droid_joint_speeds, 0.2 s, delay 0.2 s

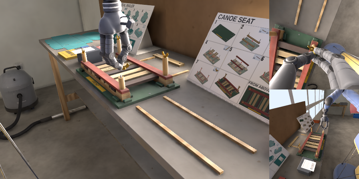R joints 132 44 -125 131 -69 19 -25, 581 -237 973, -1 0 -100, -96 -27 0, 0, tips 0 -8 176, 15 8 177, -15 4 177. Torso joints 593. Base. Camera 256 -957 1244, 42 80 -43, 86 -50 -8

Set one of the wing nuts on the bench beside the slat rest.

[-0.21, 0.11, -0.20, -0.30, 0.05, -0.25, -0.01, 1.00, 0.000, 0.019, -0.007, 0.000, -0.014, -0.005, 0.000, -0.011, -0.006, 0.000, 0.000, 0.000, 0.00]
